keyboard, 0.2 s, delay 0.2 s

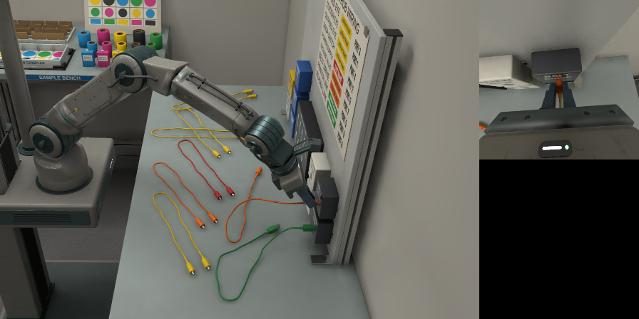R 208 824 974, 56 83 2, 4 0 -100, 12. Base. Camera 968, 3 59 81, 100 -4 0

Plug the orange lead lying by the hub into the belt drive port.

> a10 r1 x12
